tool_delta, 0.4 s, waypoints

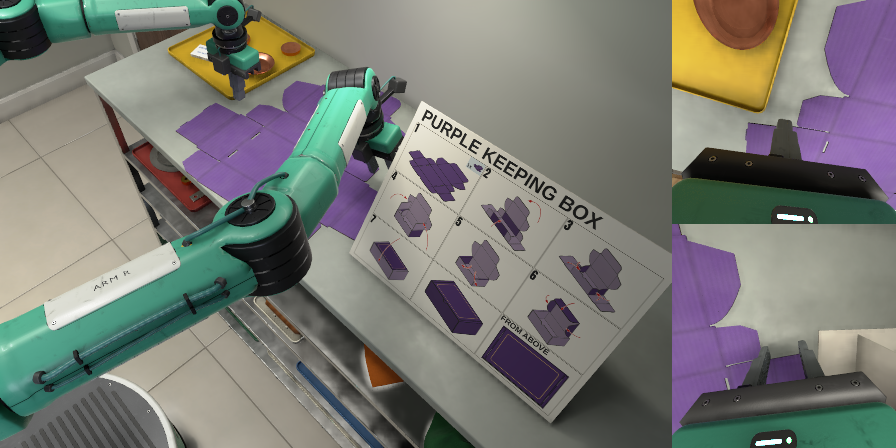R 95 754 736, 32 95 7, 78 -22 -59, 42. L -214 759 976, -1 100 -1, 79 0 -61, 0. Base. Camera 802, 0 78 62, 100 0 0

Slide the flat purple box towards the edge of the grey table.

R497498519 L501499522 B500500500
